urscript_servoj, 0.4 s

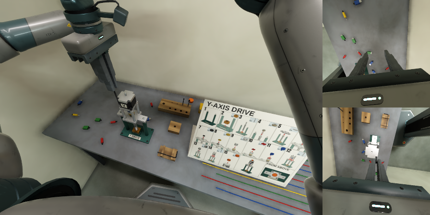R joints 121 -12 -90 86 -59 86 16, 417 225 1135, 0 0 -100, -99 16 0, 7. L joints 101 55 -95 93 -83 94 -61, 625 392 1007, -1 0 -100, 99 -16 0, 60. Torso joints 677. Base. Head 9 50. Camera 132 15 1397, 63 10 -77, 15 -99 0
servoj([2.1113, -0.2136, -1.5740, 1.4952, -1.0376, 1.4948, 0.2744]) # right
rq_move(240) # right
servoj([1.7709, 0.9606, -1.6641, 1.6294, -1.4508, 1.6355, -1.0666]) # left
rq_move(135) # left
set_torso([0.677])
set_base([0.000, 0.000, 0.0000])
set_head([0.1514, 0.8721])

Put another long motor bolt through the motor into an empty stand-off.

servoj([2.0947, -0.2144, -1.5889, 1.5219, -1.0611, 1.4707, 0.2936]) # right
rq_move(241) # right
servoj([1.7707, 0.9612, -1.6643, 1.6302, -1.4511, 1.6353, -1.0662]) # left
set_base([0.000, 0.000, -0.0001])
set_head([0.1513, 0.8697])
